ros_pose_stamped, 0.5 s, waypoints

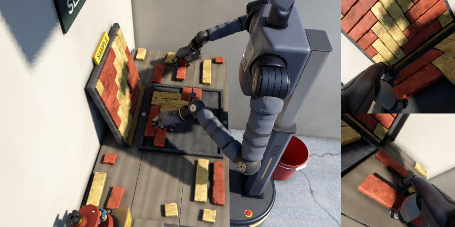R 398 -394 25, -2 0 -100, 100 0 -2, 44, tips 15 18 124, 24 77 125, 6 77 125, -10 40 63, -21 39 57. L 442 96 53, 22 0 -98, -98 0 -22, 57, tips 15 -10 124, 24 -82 125, 7 -82 126, -10 -42 58, -22 -41 53. Base. Camera 327 996 1176, 6 -66 -75, -99 -12 2
right_pose: {position: {x: 0.3978, y: -0.3938, z: 0.0246}, orientation: {x: -0.709, y: -0.705, z: 0.010, w: 0.007}}
right_gripper: {position: 0.0438}
right_thumb: {thumb_x: 0.0153, thumb_y: 0.0180, thumb_z: 0.1243}
right_index: {index_x: 0.0239, index_y: 0.0768, index_z: 0.1254}
right_middle: {middle_x: 0.0061, middle_y: 0.0769, middle_z: 0.1250}
right_ring: {ring_x: -0.0096, ring_y: 0.0404, ring_z: 0.0631}
right_little: {little_x: -0.0209, little_y: 0.0391, little_z: 0.0568}
left_pose: {position: {x: 0.4422, y: 0.0959, z: 0.0531}, orientation: {x: -0.703, y: 0.703, z: -0.076, w: 0.077}}
left_gripper: {position: 0.0566}
left_thumb: {thumb_x: 0.0147, thumb_y: -0.0101, thumb_z: 0.1245}
left_index: {index_x: 0.0241, index_y: -0.0818, index_z: 0.1253}
left_middle: {middle_x: 0.0071, middle_y: -0.0817, middle_z: 0.1256}
left_ring: {ring_x: -0.0100, ring_y: -0.0419, ring_z: 0.0584}
left_little: {little_x: -0.0222, little_y: -0.0411, little_z: 0.0528}
base: {forward: 0.0000, left: 0.0000, turn_left: 0.000}

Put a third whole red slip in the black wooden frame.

right_pose: {position: {x: 0.3516, y: -0.3113, z: 0.0549}, orientation: {x: -0.706, y: -0.708, z: -0.018, w: -0.021}}
right_gripper: {position: 0.0291}
right_thumb: {thumb_x: 0.0192, thumb_y: 0.0568, thumb_z: 0.1109}
right_index: {index_x: 0.0217, index_y: 0.0538, index_z: 0.1201}
right_middle: {middle_x: 0.0054, middle_y: 0.0560, middle_z: 0.1180}
right_ring: {ring_x: -0.0095, ring_y: 0.0409, ring_z: 0.0579}
right_little: {little_x: -0.0209, little_y: 0.0398, little_z: 0.0534}
left_pose: {position: {x: 0.3704, y: 0.1815, z: 0.0543}, orientation: {x: -0.706, y: 0.705, z: -0.047, w: 0.046}}
left_gripper: {position: 0.0544}
left_thumb: {thumb_x: 0.0147, thumb_y: -0.0118, thumb_z: 0.1245}
left_middle: {middle_x: 0.0061, middle_y: -0.0817, middle_z: 0.1256}
left_ring: {ring_x: -0.0099, ring_y: -0.0410, ring_z: 0.0642}
left_little: {little_x: -0.0216, little_y: -0.0401, little_z: 0.0576}
